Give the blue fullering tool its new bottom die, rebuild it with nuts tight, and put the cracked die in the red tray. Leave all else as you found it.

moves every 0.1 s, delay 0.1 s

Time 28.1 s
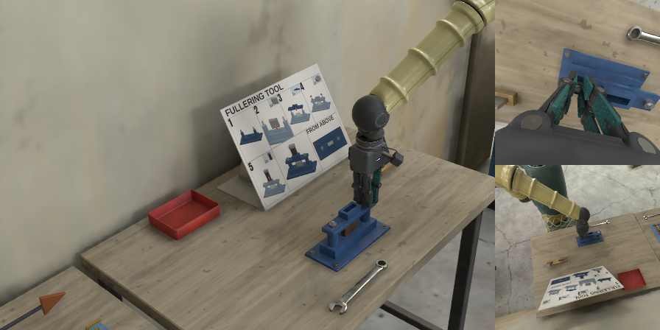C530 R559718585500600501445501416012e653599629

R499499498499444500500
R499499498499444500500e494529538
R499499498499444499500
R499499498499444499500e494530531
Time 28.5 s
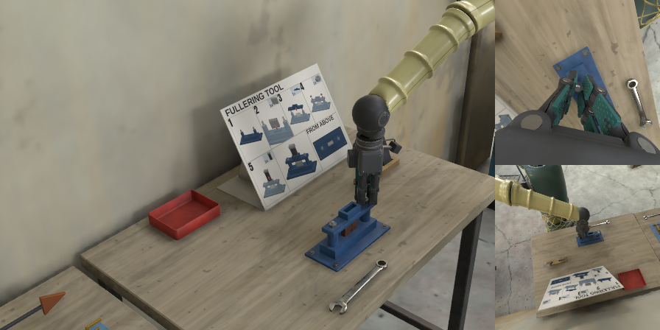C530 R559718585500600501514501401012e651608641

R499499498499444500500
R499499498499444500500e495529526
R499498498499444500500
R499498498499444500500e495528522
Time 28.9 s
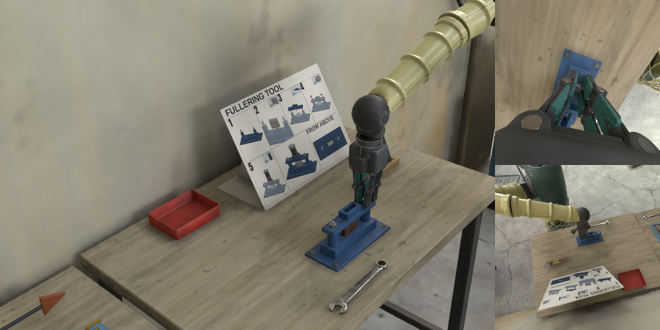C530 R559718585500600501588500453012e649622655

R499498498499444500500
R499498498499444500500e494527518
R499498498499444500500
R499498498499444500500e495525514
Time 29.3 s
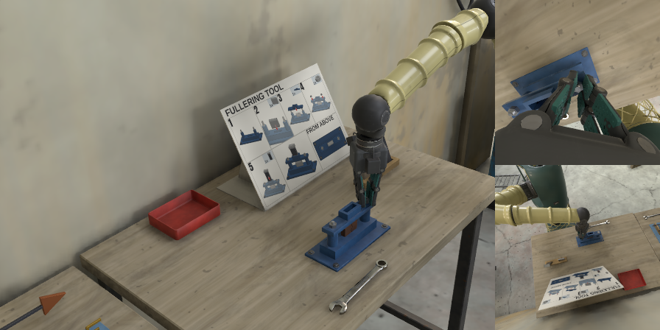C530 R559718585500600501594500533012e647633662

R499498498499445500500
R499498498499449500500e495522510
R499498498500466500500
hold
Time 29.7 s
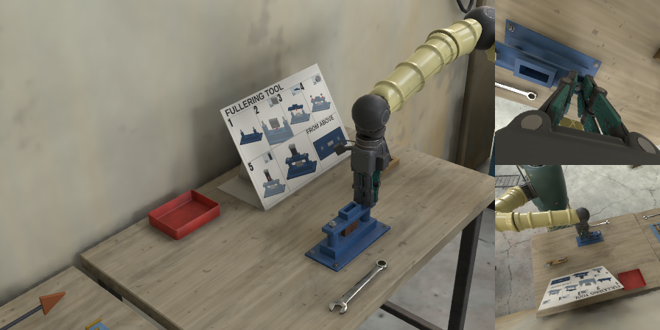C530 R559718585500600501552499585012e645641666

hold
R499498498499499500500
hold
hold
